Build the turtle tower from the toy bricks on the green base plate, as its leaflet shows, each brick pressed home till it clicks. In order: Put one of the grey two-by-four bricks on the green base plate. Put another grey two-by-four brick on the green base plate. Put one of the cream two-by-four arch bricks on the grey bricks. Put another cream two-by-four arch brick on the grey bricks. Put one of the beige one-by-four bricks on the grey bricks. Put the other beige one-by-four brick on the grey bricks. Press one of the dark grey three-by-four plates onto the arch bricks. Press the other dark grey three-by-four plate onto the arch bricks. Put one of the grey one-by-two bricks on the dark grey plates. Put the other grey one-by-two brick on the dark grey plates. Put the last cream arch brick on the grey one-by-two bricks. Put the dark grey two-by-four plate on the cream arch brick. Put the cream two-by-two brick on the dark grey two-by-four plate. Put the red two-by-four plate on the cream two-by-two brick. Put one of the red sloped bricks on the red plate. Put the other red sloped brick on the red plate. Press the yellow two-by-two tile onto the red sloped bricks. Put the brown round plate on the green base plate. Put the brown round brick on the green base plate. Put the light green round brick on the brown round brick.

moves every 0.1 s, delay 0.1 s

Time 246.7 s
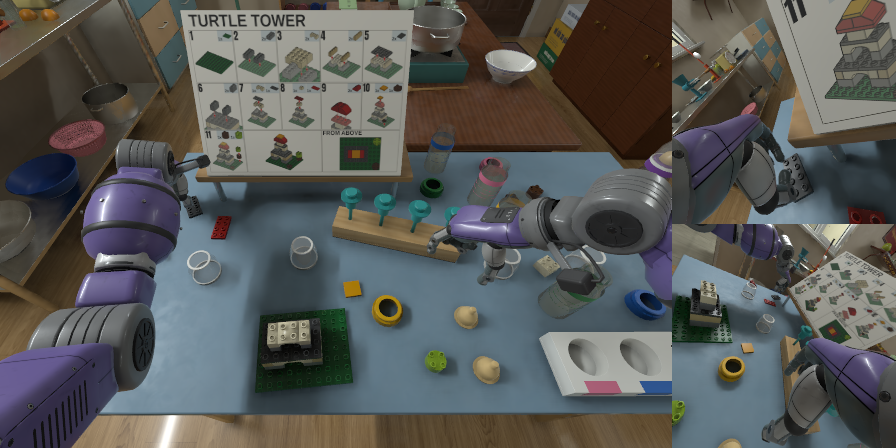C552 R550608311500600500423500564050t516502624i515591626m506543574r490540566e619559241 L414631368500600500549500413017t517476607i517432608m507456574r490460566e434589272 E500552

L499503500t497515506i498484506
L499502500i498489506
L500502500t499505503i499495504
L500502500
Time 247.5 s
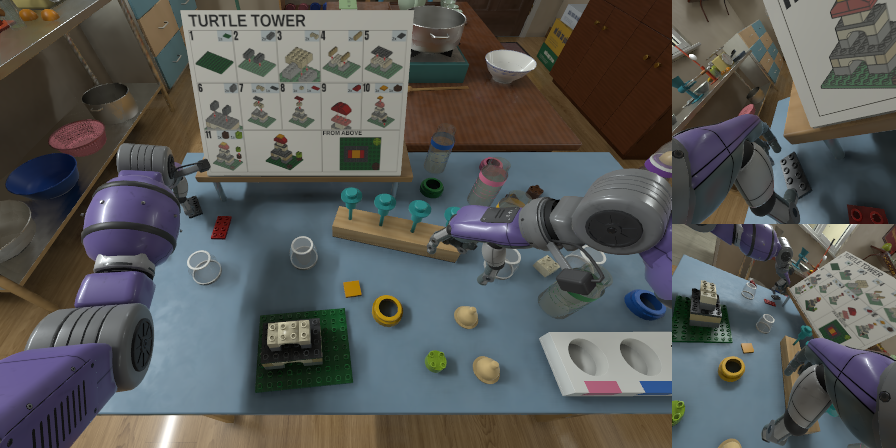C552 R550608311500600500423500564050t516502624i515591626m506543574r490540566e619559241 L414633369500600500548500412037t515489613i515417614m507456574r490460566e434589272 E500552

L500502501
L500502500
L500503500
L499503500
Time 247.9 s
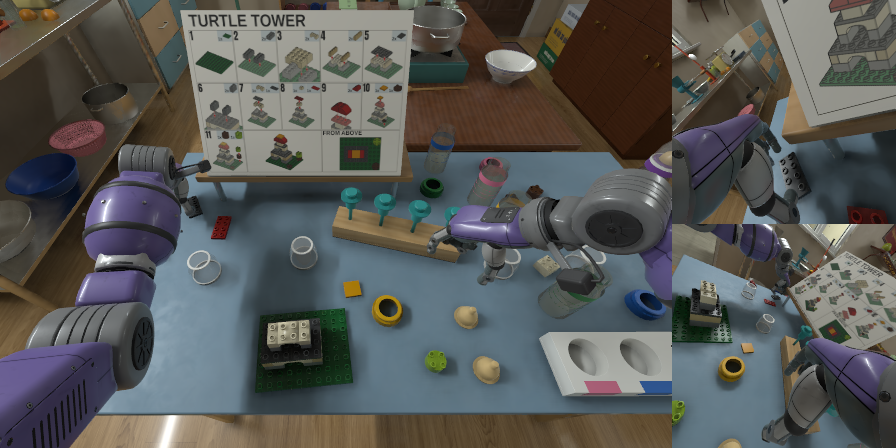C552 R550608311500600500423500564050t516502624i515591626m506543574r490540566e619559241 L414634369500600500548500412037t515489613i515417614m507456574r490460566e434589272 E500552

L499504501
L500505501
L500507500
L500509499
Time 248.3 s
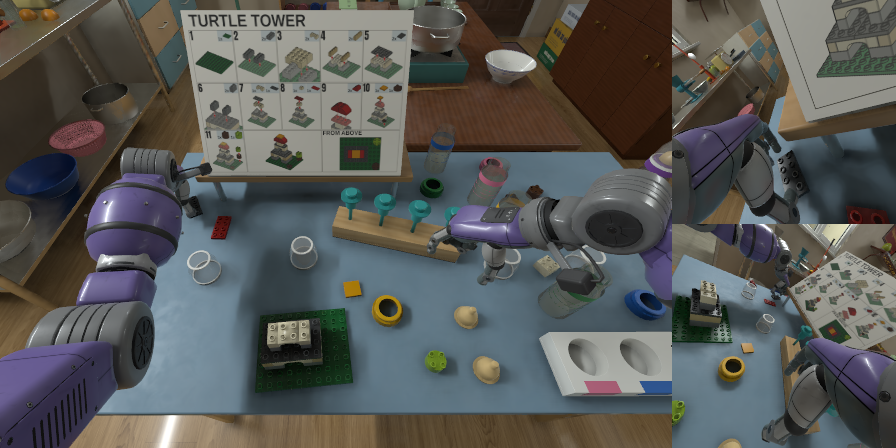C552 R550608311500600500423500564050t516502624i515591626m506543574r490540566e619559241 L414636369500600500548500412037t515489613i515417614m507456574r490460566e434589273 E500552

L500508500
L500506500
L500503500
Lt500500501
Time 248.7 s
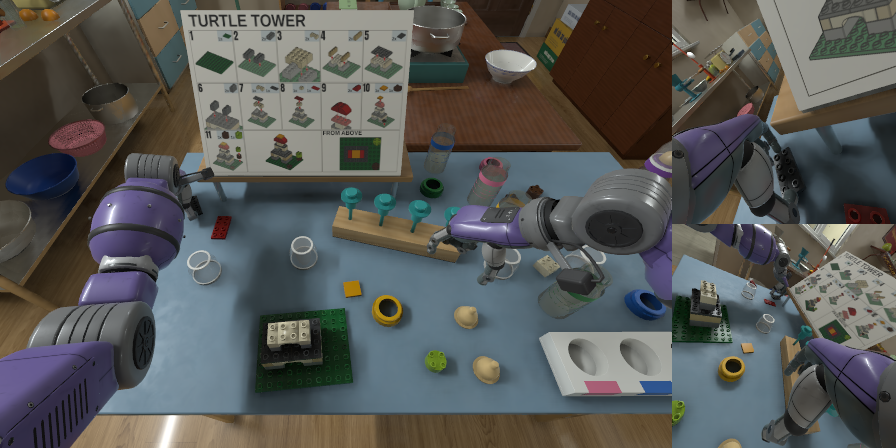C552 R550608311500600500423500564050t516502624i515591626m506543574r490540566e619559241 L413639369500600500548500412037t515489613i515417614m507456574r490460566e434589273 E500552

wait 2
L500502500t500496500i500503500
L500503500t501494499i501506499m500500498r500500498
Lm500500497r500500497
hold
Li500504500m500500498r500499498
hold
L500500500m500500499
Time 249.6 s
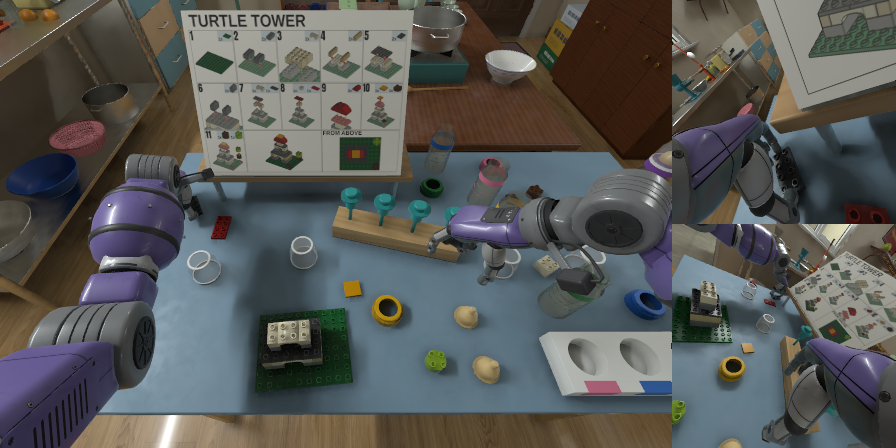C552 R550608311500600500423500564050t516502624i515591626m506543574r490540566e619559241 L413639369500600500548500412036t515489612i515419614m507456571r490459563e434589273 E500552

L500497500
L500494500
L500490500t500495499i501505499m500500499r500500499
L500484500t500494499i501506499
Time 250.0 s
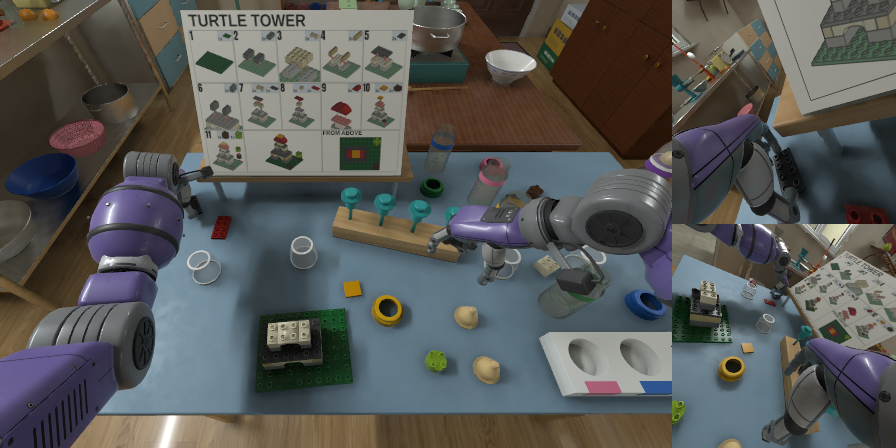C552 R550608311500600500423500564050t516502624i515591626m506543574r490540566e619559241 L414636369500600500548500412035t516487613i515419614m507456570r490459562e434589273 E500552

L500481500i501507498m500500498r500500498
L500487500t500493499i501508498
Lt500492499i501509498m500500498
Lt500491499r500500499
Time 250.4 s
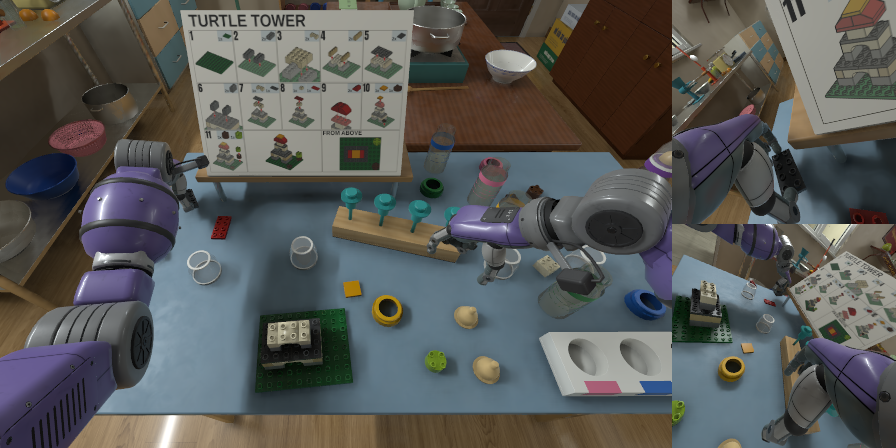C552 R550608311500600500423500564050t516502624i515591626m506543574r490540566e619559241 L414631369500600500548500412035t515487612i515419614m507456568r490459561e434589273 E500552

Lt500490498i501510498m500500498
hold
Lt500488498i501512497r500499498e490497499
L500499500e481495498
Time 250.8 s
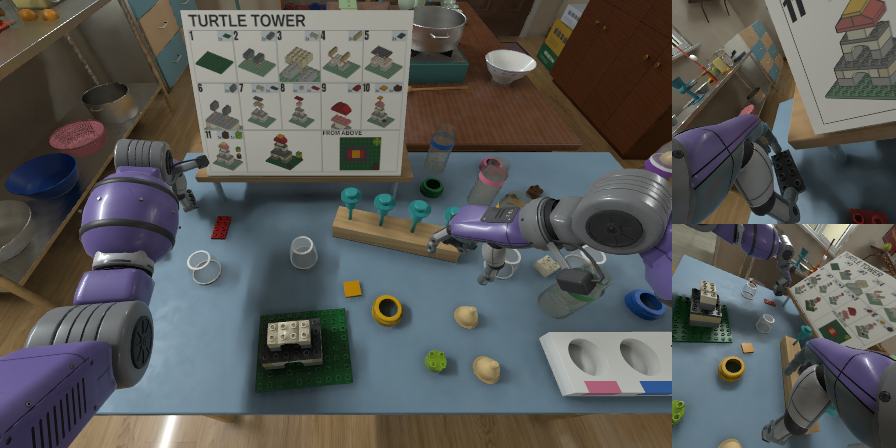C552 R550608311500600500423500564050t516502624i515591626m506543574r490540566e619559241 L414631369500600500548500412035t515487612i515419614m507456566r490459560e432588273 E500552

Lt500486498i502513497m500500499e478493498
L500500500500501500500e478492498
Lt500485497i502515496m500499498r500499499e478491499
Le482492500
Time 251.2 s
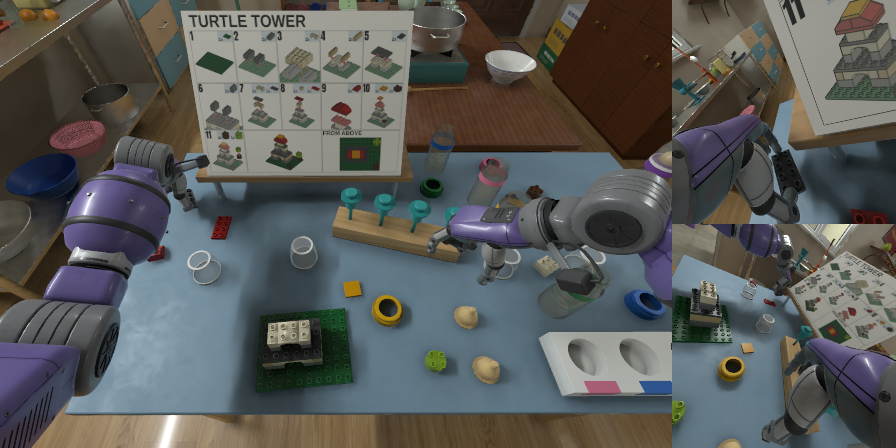C552 R550608311500600500423500564050t516502624i515591626m506543574r490540566e619559241 L413631369499600500548500412035t515487613i515419614m507455565r490457558e423585272 E500552

L500500500t501483497i502517496m500499498r500499498
hold
hold
L500486500500506498500
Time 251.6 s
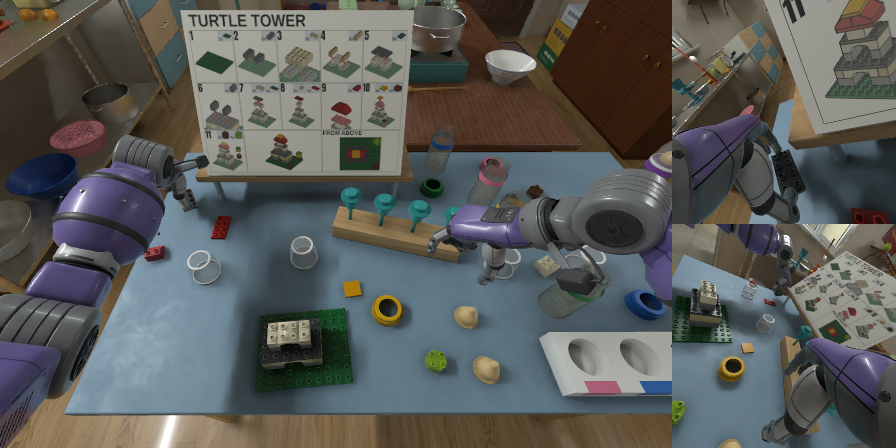C552 R550608311500600500423500564050t516502624i515591626m506543574r490540566e619559241 L413631369500600500548500412035t515487613i515419614m507455563r490457556e421584272 E500552

L500470499501513497500
L500453497501520497500
L505447493501524496500
L513445484501527495500
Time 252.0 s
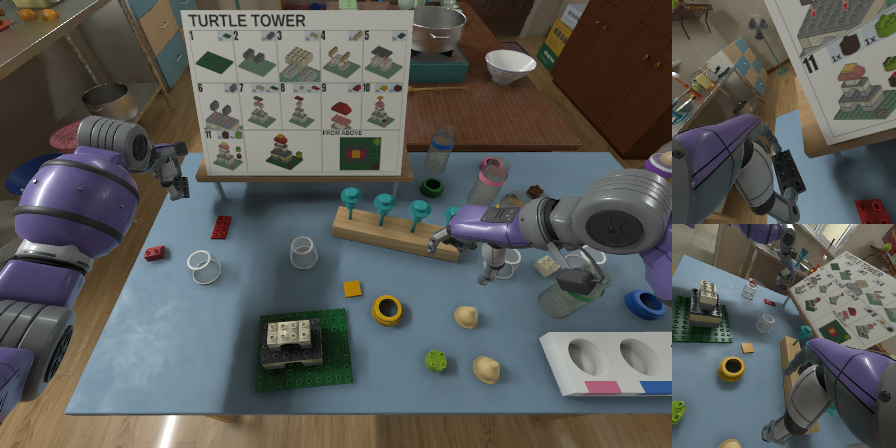C552 R550608311500600500423500564050t516502624i515591626m506543574r490540566e619559241 L415611367505600501519500402035t515487613i515419614m507455563r490457556e413580270 E500552

L523456472500527494500
L531473462500527494500
L537487456499528495500
L540496453498528495500
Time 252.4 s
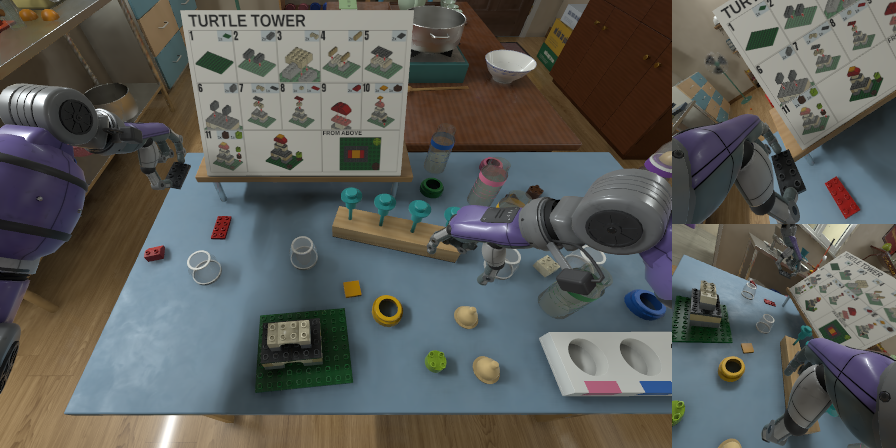C552 R550608311500600500423500564050t516502624i515591626m506543574r490540566e619559241 L429601351512599498479501402035t515487613i515419614m507455563r490457556e405580262 E500552

L541499452497528494500
L540500452497528494500
L540500452497528495500
L541501453496527495500
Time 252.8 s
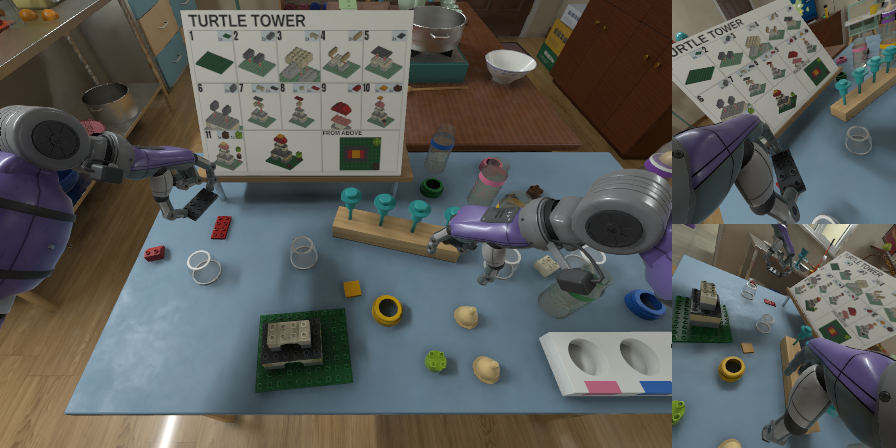C552 R550608311500600500423500564050t516502624i515591626m506543574r490540566e619559241 L444600333516598491447501415035t515487613i515419614m507455563r490457556e402582253 E500552

L541501453495527495500
L541501453495528496500
L542501452495528496500
L542501452495528496500
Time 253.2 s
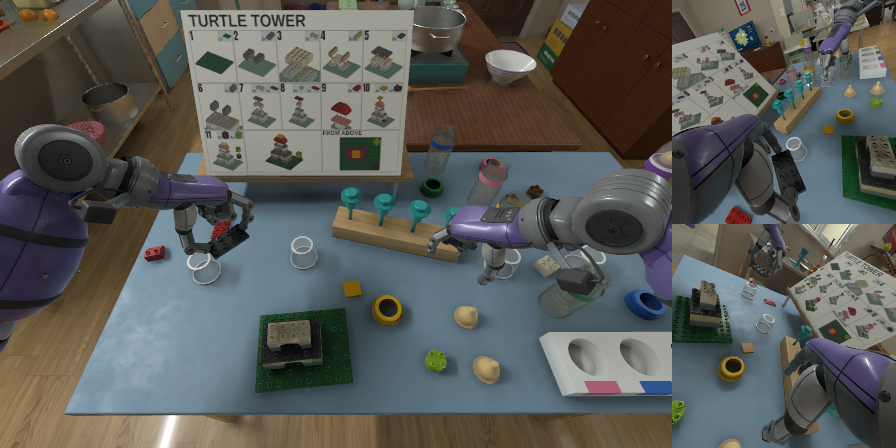C552 R550608311500600500423500564050t516502624i515591626m506543574r490540566e619559241 L461600312515597479418500442035t515487613i515419614m507455563r490457556e403585251 E500552

L541501453495527497500
L542502454495527498500
L540504456494526498500
L532511465495523499500
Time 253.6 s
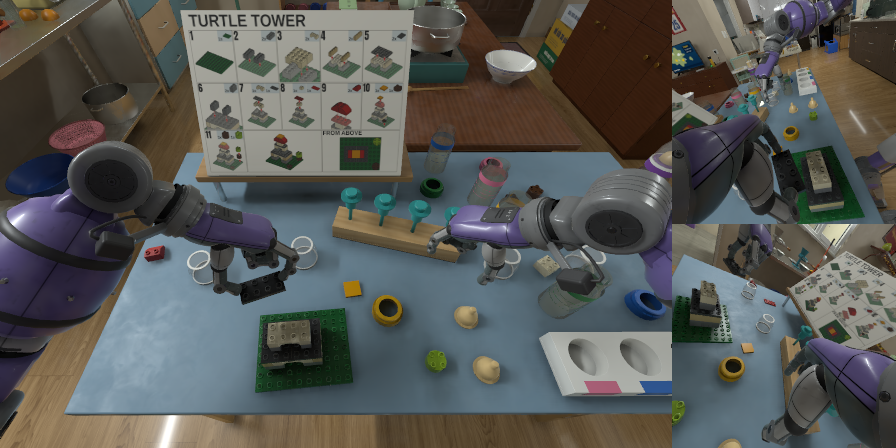C552 R550608311500600500423500564050t516502624i515591626m506543574r490540566e619559241 L478601292507595468402500478035t515487613i515419614m507455563r490457556e409588253 E500552

L520518478496517499500
L510519489498509499500
L503515496
L500509500500500500500
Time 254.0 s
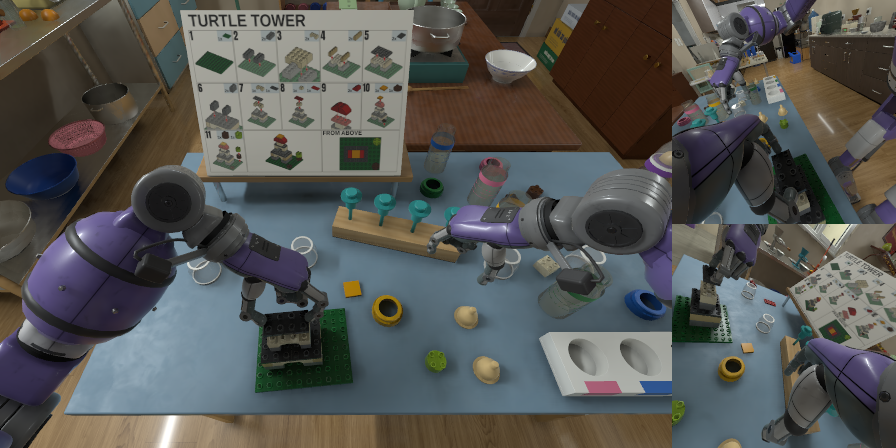C552 R550608311500600500423500564050t516502624i515591626m506543574r490540566e619559241 L483609286503593464400500493035t515487613i515419614m507455563r490457556e412591253 E500552

hold
hold
hold
L499505499
L499510499501501500500
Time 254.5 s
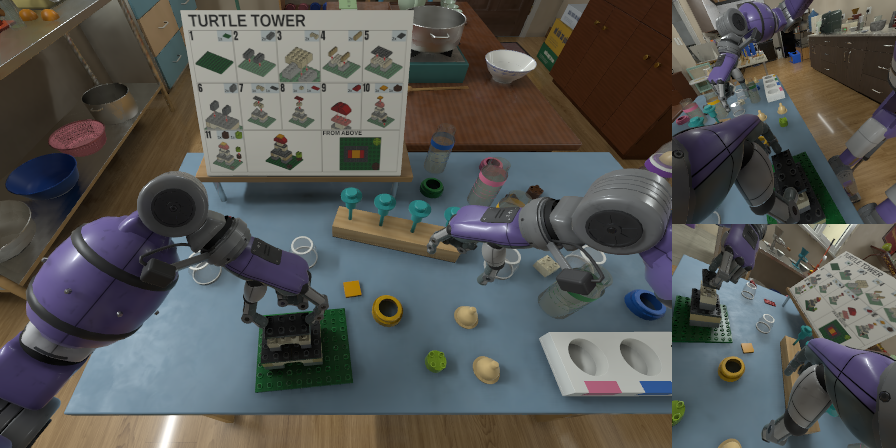C552 R550608311500600500423500564050t516502624i515591626m506543574r490540566e619559241 L483610286503593464400500493035t515487613i515419614m507455563r490457556e412591253 E500552

L499512499
L499510500501500500500
L499508500
L500506500
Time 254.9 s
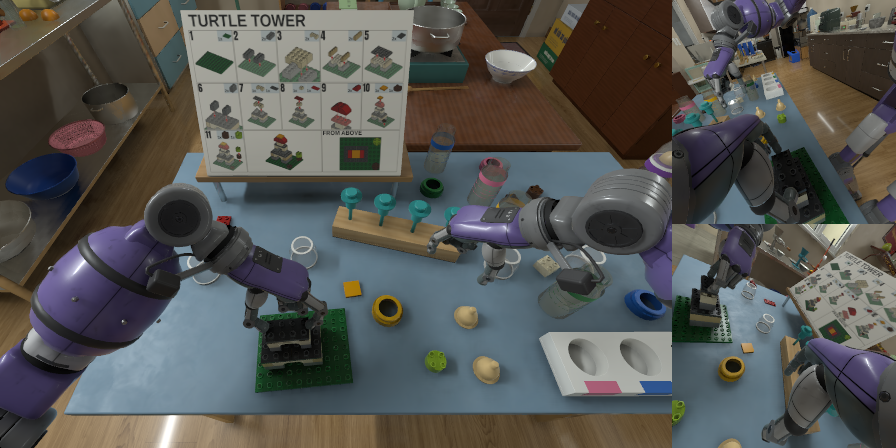C552 R550608311500600500423500564050t516502624i515591626m506543574r490540566e619559241 L482614286503594466400501494035t515487613i515419614m507455563r490457556e412592251 E500552

hold
hold
L500504500
L499507499
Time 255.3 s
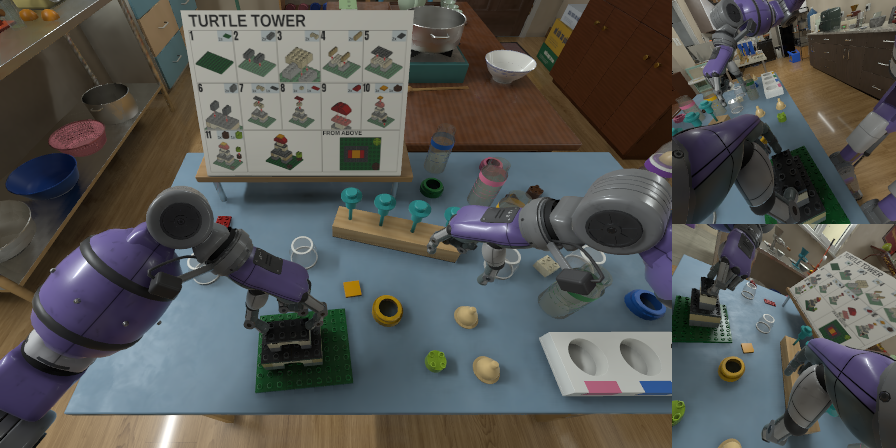C552 R550608311500600500423500564050t516502624i515591626m506543574r490540566e619559241 L482615286503594466400501494035t516487613i516419614m507455563r490457556e412592251 E500552

L499510498
L498512498
L498513497
L498514497
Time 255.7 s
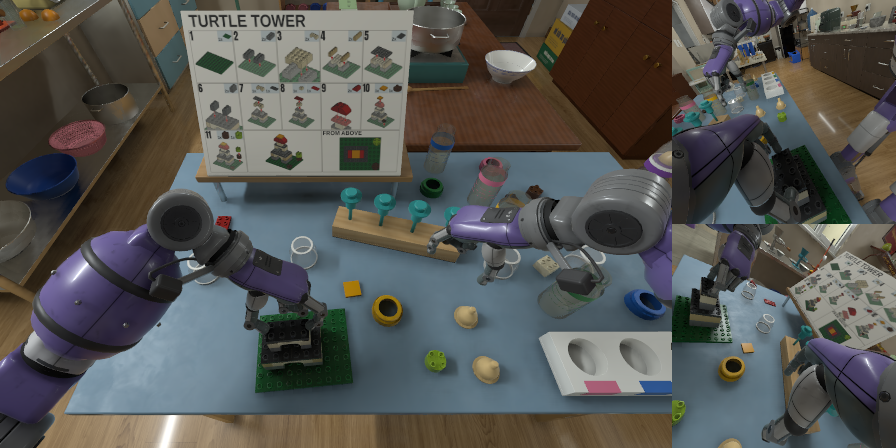C552 R550608311500600500423500564050t516502624i515591626m506543574r490540566e619559241 L482616287503594466400501494035t516487612i516419613m507455563r490457556e412592250 E500552

L498514497
hold
L499506499499500501500
L500500500
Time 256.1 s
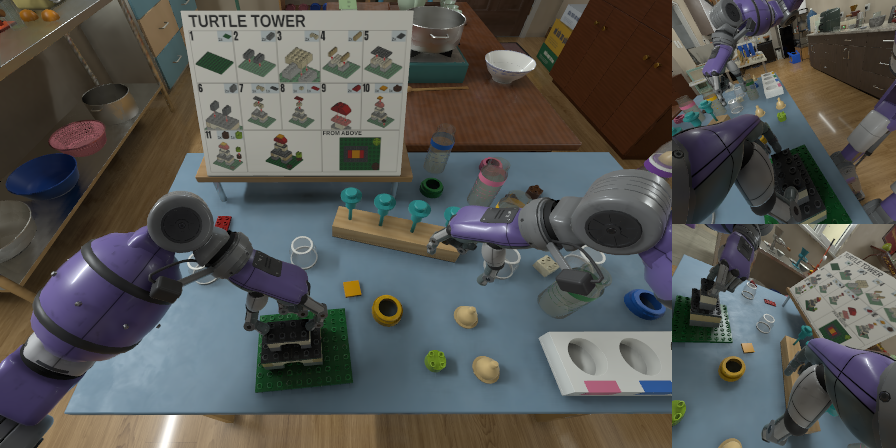C552 R550608311500600500423500564050t516502624i515591626m506543574r490540566e619559241 L482616286503594466400501494035t516487612i516419613m507455563r490457556e412592250 E500552

L501499500
hold
hold
hold
R507492502500502500500t500503500i500499500 L500500500t500487497i501512497
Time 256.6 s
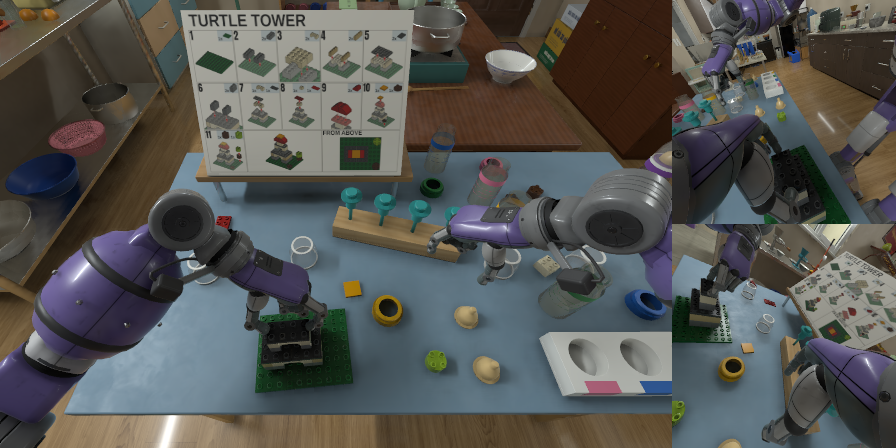C552 R550608311500600500423500564050t516502624i515591626m506543574r490540566e619559241 L482616286503594466400501494035t516488613i516419614m507455563r490457556e412592250 E500552

R517482504499503501500t500508500i500493500 L500499500t500495499i500504499
R531475508498505501500t500512500i500489500 Lt500501501i500499501
R544472512498507502500t500512500i500489500 L500497500t500502503i500499503
R554477514498508502500t500501500i500499500 L500490500i500498503
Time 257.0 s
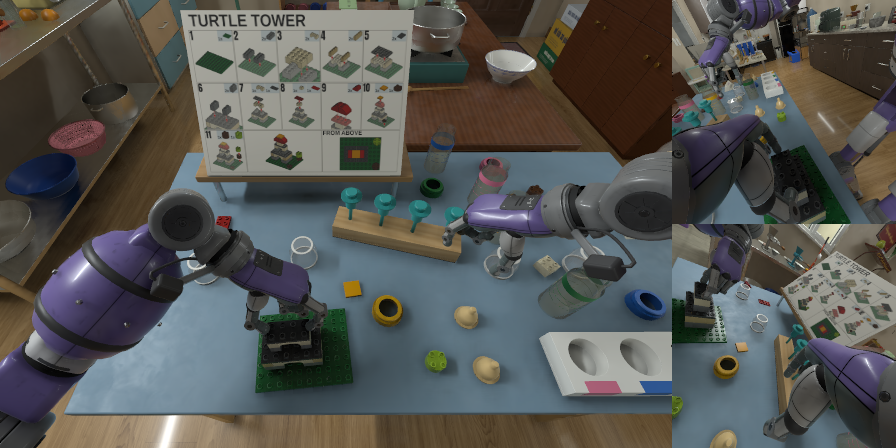C552 R560600313499600499427500568038t516511624i515583626m506543575r490540566e623549238 L482615286503594466400501494036t516488613i515419614m507455563r490457556e412592250 E500552

R559486515498509502500t500507499i500494499m500500498r500500499 L497482502501499500500t500502502m500501503r500501502
R563493516497509502500t500501500i500497500m500501500r500500501 L484482512505496501500i500499500m500501506r500502506
R562499516498508502500t500503500 L470488523509492501500i500499500m500502508r500503507
R561506516498508502500t500503500i500496500m500500501r500501500 L460494530512490502500m500501507r500502506e479489488
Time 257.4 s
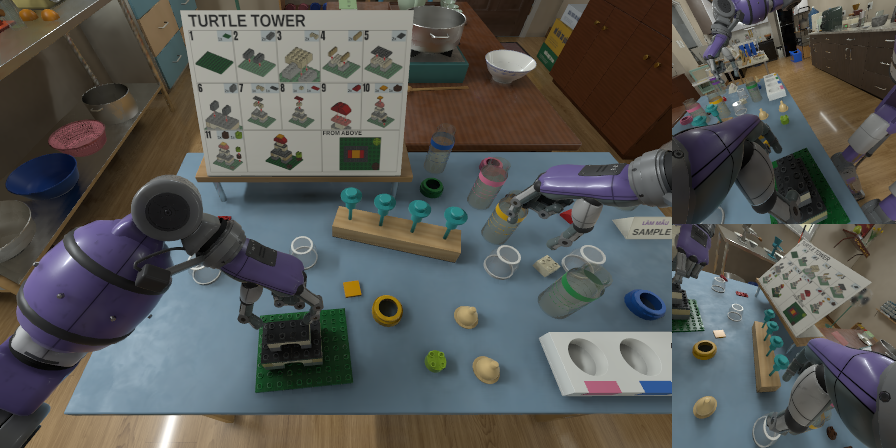C552 R584594319495600496436500577030t516516624i515577625m506544574r490540566e625540234 L478609290503596471400500490038t516490616i515417617m507456567r490458560e407588251 E500552

R559515515498509502500t500510499i501489499m500500497r500500497 L455498533514489503500i500499500r500501504
R548531512498509502500t499500500i499500500m500499500r500500499 L456499533514489504500m499500503r500500503
R536546509498509501500i499503500r500500501 L458499532513489504500
R519554505498508501500i499506500m500500502 L466500526510491503500
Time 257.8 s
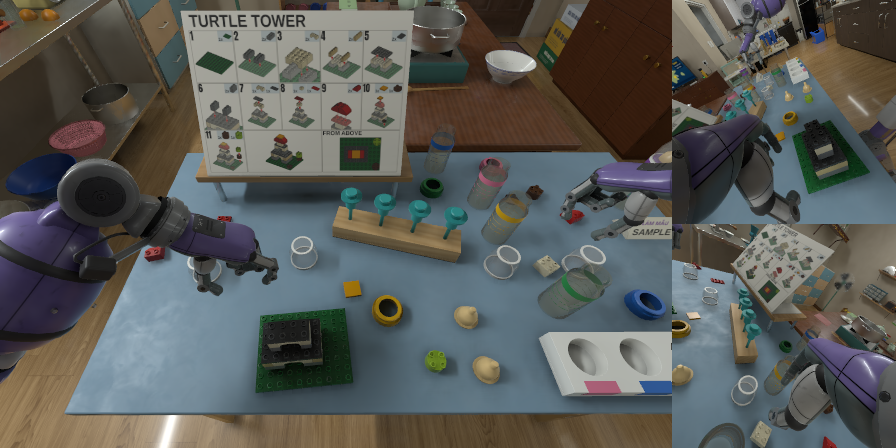C552 R607604325490599494446499584023t515520624i515572625m506543573r490540565e623549237 L460608304503599490403500474038t516490616i515416617m506457574r490460565e399583245 E500552

R507553502499507501500t500498500 L474500519508493503500
R501544500499505500500 L485500511
R500528500500504500500
R499515500
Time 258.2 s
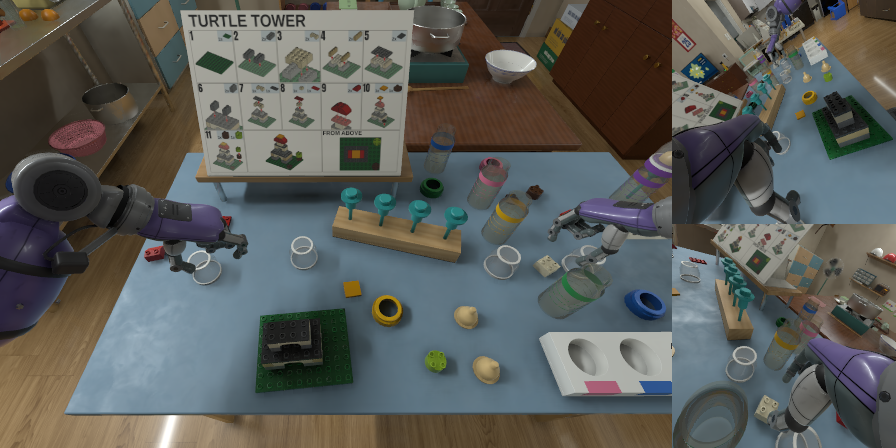C552 R610623326488599493454500589028t515517624i515576625m506544574r490540566e620558238 L451608312500600499406500466038t516490616i515416617m506457574r490460566e397582244 E500552

hold
Lt499501500
hold
R500501500
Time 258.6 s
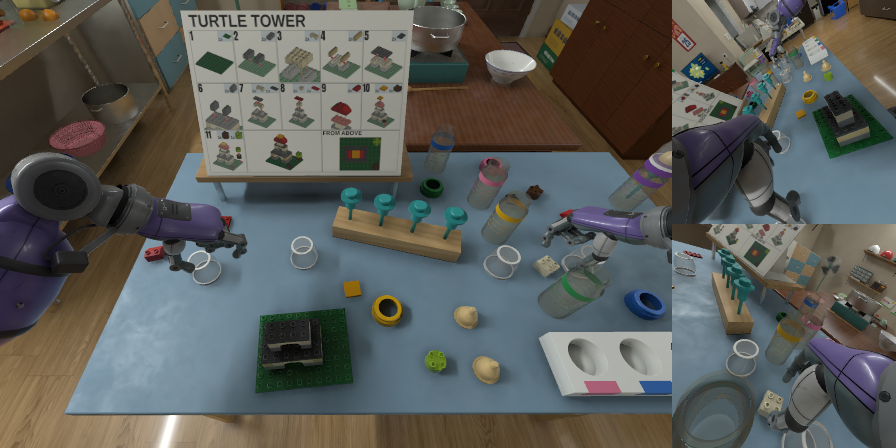C552 R610625326488599494455500589028t515517624i515576625m506544574r490540566e620559238 L451608312500600499406500467039t515491616i515416617m506457574r490460566e397582244 E500552

R500507501
R500514501499499500500e496506504
R500517500
R500517500500499500500t500503500i500498500
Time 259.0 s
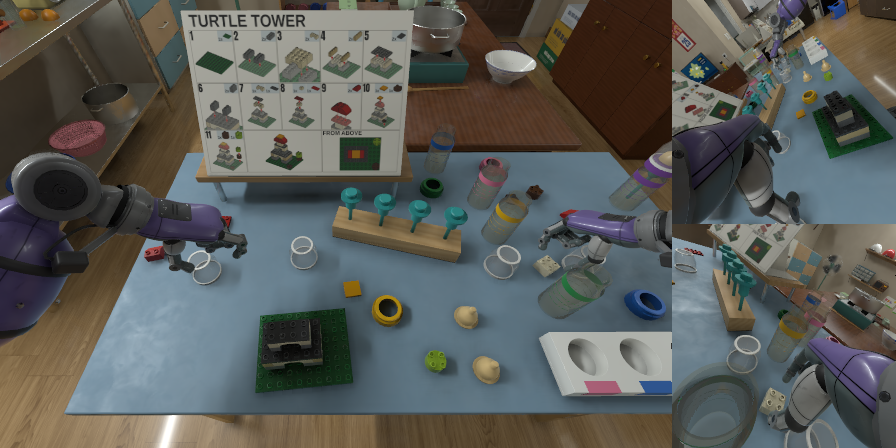C552 R610630326488599493454501589028t515517624i515576625m506544574r490540566e618561240 L451608311500600499406500467039t515491616i515416617m506457574r490460566e397582244 E500552

R500515500t500505500i500495500
R500511500t500505500
R500505500t500504500i500496500
R500502500t500504500i500496500
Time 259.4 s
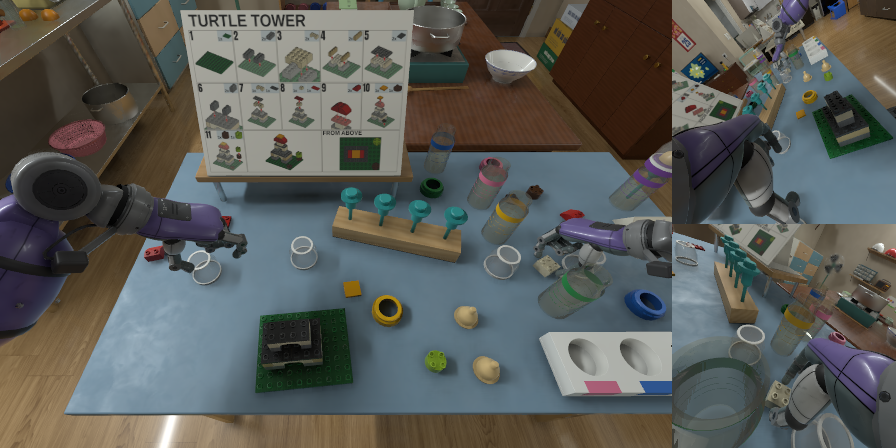C552 R610634326487599493454500589021t515522624i515572625m506544574r490540566e617564241 L451608311500600499406500467039t515491616i515416617m506457574r490460566e397582244 E500552

Ri500496500
Rt500504500i500496500
R500498500t500504500i500496500
R500495500t500500499i500499500
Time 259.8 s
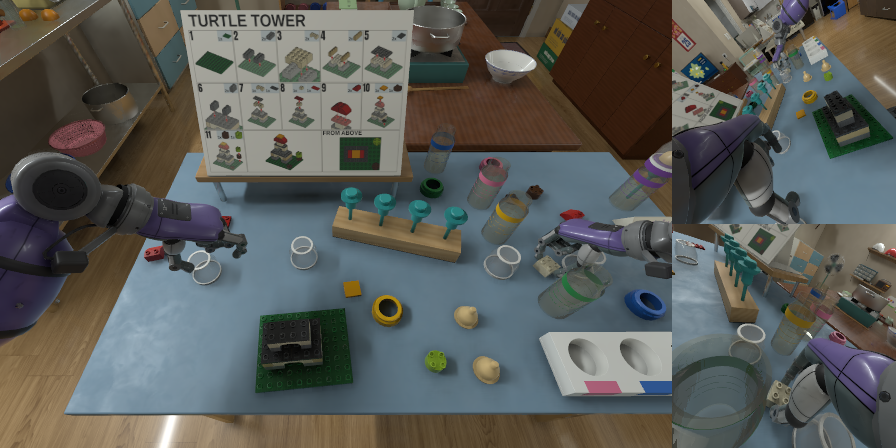C552 R610634326488599493454500589017t515525624i515569626m506544574r490540566e617564241 L451608311500600499406500467039t515491616i515416617m506457574r490460566e397582244 E500552

R500491500t500506498i501493498m500500499r500500499
R500487500t501513497i502486496m500500497r500500497
R500484500t502518496i503482495
R500484500m500500497r500500497
